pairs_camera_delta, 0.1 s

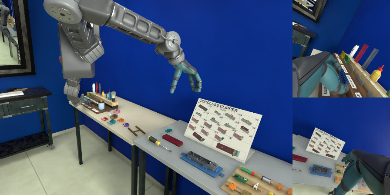R 163 -34 778, -3 95 30, 92 -9 39, 96, tips 15 -12 123, 21 106 124, 4 106 125, -13 107 122. L -603 30 1880, 59 21 78, 69 36 -62, 27, tips 15 -18 124, 15 -76 125, 6 -44 63, -11 -42 56. Base. Camera 1534, 3 -95 -30

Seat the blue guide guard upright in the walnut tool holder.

R: position x=+0 y=+0 z=+0 | L: position x=+2 y=+0 z=+4 grip=-15 thumb thumb_x=-2 thumb_y=-9 thumb_z=-1 index index_x=+1 index_y=+10 index_z=-1 middle middle_x=+0 middle_y=-1 middle_z=-1 ring ring_x=+0 ring_y=-1 ring_z=+0 | base forward=+0 left=+0 turn_left=+0.0
